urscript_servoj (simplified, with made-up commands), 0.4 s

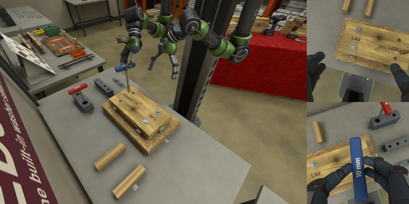R joints -13 -8 130 25 -82 112, 485 -113 1126, 44 -11 -89, -24 -97 1, 17, tips 0 -17 145, 12 17 147, -12 18 146. L joints -28 -15 139 16 -84 123, 400 63 1136, 40 13 -91, 18 -98 -6, 120, tips 0 69 145, 12 -68 147, -12 -68 147. Torso joints 812. Base. Camera 834 429 1525, -49 -47 -73, -71 71 2
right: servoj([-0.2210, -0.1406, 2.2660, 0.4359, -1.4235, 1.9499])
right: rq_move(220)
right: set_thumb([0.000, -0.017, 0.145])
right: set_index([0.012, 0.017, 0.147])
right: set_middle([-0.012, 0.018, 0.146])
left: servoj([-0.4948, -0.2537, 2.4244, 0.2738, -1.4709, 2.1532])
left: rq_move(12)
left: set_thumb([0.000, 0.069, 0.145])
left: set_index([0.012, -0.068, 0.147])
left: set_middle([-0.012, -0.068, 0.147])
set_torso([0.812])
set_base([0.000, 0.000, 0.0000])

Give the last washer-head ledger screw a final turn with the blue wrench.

right: servoj([-0.1672, -0.2152, 2.3013, 0.5742, -1.4782, 1.7678])
right: rq_move(250)
right: set_thumb([0.000, -0.008, 0.142])
right: set_index([0.012, 0.008, 0.144])
right: set_middle([-0.012, 0.011, 0.143])
left: servoj([-0.4941, -0.2530, 2.4232, 0.2742, -1.4708, 2.1525])
left: set_thumb([0.000, 0.070, 0.145])
set_base([0.000, 0.000, -0.0001])
